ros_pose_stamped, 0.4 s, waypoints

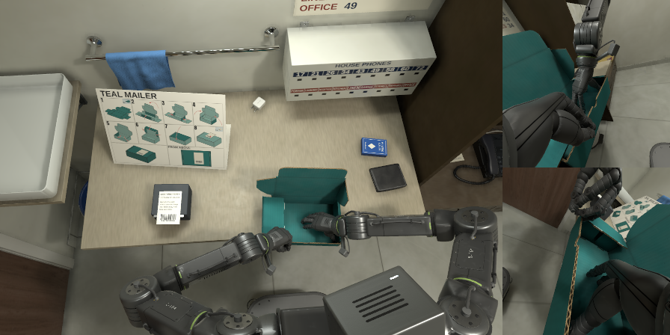R 377 -62 815, -3 -5 -100, 50 86 -6, 81, tips 14 -13 102, 18 89 104, 5 101 102, -11 90 102, -23 87 86. L 319 61 883, -18 -25 -95, -64 76 -8, 0, tips 11 -35 104, 18 -41 105, 3 -43 104, -12 -53 105, -23 -44 92. Base. Camera 110 182 2052, 39 -2 -92, -7 -100 -1
right_pose: {position: {x: 0.3769, y: -0.0619, z: 0.8147}, orientation: {x: -0.262, y: -0.965, z: 0.027, w: 0.009}}
right_gripper: {position: 0.0806}
right_thumb: {thumb_x: 0.0140, thumb_y: -0.0129, thumb_z: 0.1024}
right_index: {index_x: 0.0179, index_y: 0.0892, index_z: 0.1042}
right_middle: {middle_x: 0.0050, middle_y: 0.1011, middle_z: 0.1025}
right_ring: {ring_x: -0.0106, ring_y: 0.0899, ring_z: 0.1017}
right_little: {little_x: -0.0234, little_y: 0.0866, little_z: 0.0865}
left_pose: {position: {x: 0.3187, y: 0.0610, z: 0.8829}, orientation: {x: 0.334, y: -0.930, z: 0.088, w: 0.129}}
left_gripper: {position: 0.0000}
left_thumb: {thumb_x: 0.0115, thumb_y: -0.0346, thumb_z: 0.1042}
left_index: {index_x: 0.0182, index_y: -0.0406, index_z: 0.1049}
left_middle: {middle_x: 0.0032, middle_y: -0.0426, middle_z: 0.1042}
left_ring: {ring_x: -0.0120, ring_y: -0.0531, ring_z: 0.1046}
left_little: {little_x: -0.0229, little_y: -0.0437, little_z: 0.0919}
base: {forward: 0.0000, left: 0.0000, turn_left: 0.000}

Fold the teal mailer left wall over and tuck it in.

right_pose: {position: {x: 0.3772, y: -0.0643, z: 0.8082}, orientation: {x: -0.269, y: -0.962, z: 0.043, w: 0.012}}
right_thumb: {thumb_x: 0.0126, thumb_y: -0.0051, thumb_z: 0.1045}
right_index: {index_x: 0.0176, index_y: 0.0868, index_z: 0.1051}
right_middle: {middle_x: 0.0028, middle_y: 0.0900, middle_z: 0.1048}
right_ring: {ring_x: -0.0106, ring_y: 0.0897, ring_z: 0.1018}
right_little: {little_x: -0.0236, little_y: 0.0882, little_z: 0.0865}
left_pose: {position: {x: 0.2916, y: 0.0841, z: 0.9070}, orientation: {x: 0.336, y: -0.929, z: 0.089, w: 0.131}}
left_thumb: {thumb_x: 0.0121, thumb_y: -0.0386, thumb_z: 0.1026}
left_index: {index_x: 0.0175, index_y: -0.0393, index_z: 0.1047}
left_middle: {middle_x: 0.0035, middle_y: -0.0427, middle_z: 0.1044}
left_ring: {ring_x: -0.0102, ring_y: -0.0457, ring_z: 0.1018}
left_little: {little_x: -0.0227, little_y: -0.0441, little_z: 0.0913}
base: {forward: -0.0002, left: -0.0001, turn_left: 0.000}
